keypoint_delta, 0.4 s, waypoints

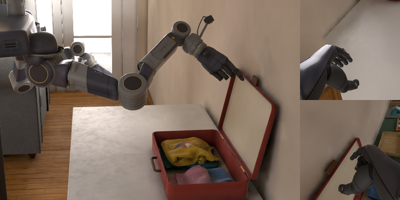R 302 481 1556, 72 66 21, 30 -2 -95, 50, tips 15 2 124, 15 91 125, 6 44 75, -10 40 66, -22 39 60. L -198 736 2041, 0 100 0, -100 0 2, 50, tips 14 -15 124, 21 -79 125, 4 -80 125, -13 -79 121, -28 -82 109. Base. Camera 858, 1 35 94, 100 -2 0

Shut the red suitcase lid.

R525495520526489476503491471t500501500i500500500m500500500r500500500l500500500 L500500500495500500504500500t500500500i500500500m500500500r500500500l500500500 B500500500
